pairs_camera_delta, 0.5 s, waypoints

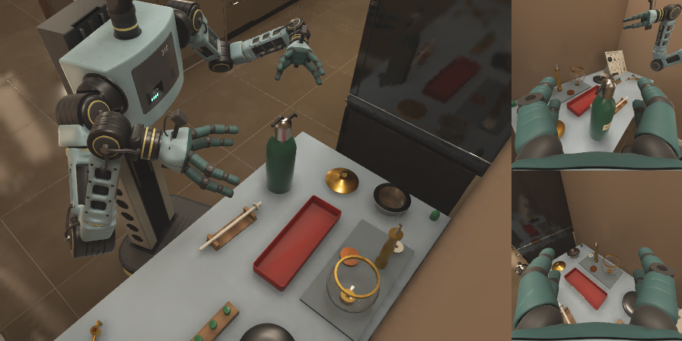R -51 -21 742, 94 18 27, 4 76 -65, 112, tips 19 -66 131, 19 65 131, -19 65 131, -19 -65 131. L 133 -291 1163, -5 80 -59, -99 -10 -6, 112, tips 19 64 131, 19 -64 131, -19 -64 131, -19 64 131. Base. Camera 1041, 0 -65 -76

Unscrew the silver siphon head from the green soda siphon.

R: position x=+78 y=-15 z=+68 rotation rx=+0.7 ry=-5.5 rz=-8.4 grip=-1 thumb thumb_x=+0 thumb_y=+2 thumb_z=+0 index index_x=+0 index_y=-1 index_z=+0 middle middle_x=+0 middle_y=-1 middle_z=+0 ring ring_x=+0 ring_y=+2 ring_z=+0 | L: position x=+29 y=+5 z=-39 rotation rx=+3.4 ry=-17.8 rz=-2.3 grip=-42 thumb thumb_x=+0 thumb_y=-22 thumb_z=+0 index index_x=+0 index_y=+22 index_z=+0 middle middle_x=+0 middle_y=+22 middle_z=+0 ring ring_x=+0 ring_y=-22 ring_z=+0 | base forward=+0 left=+0 turn_left=+0.0
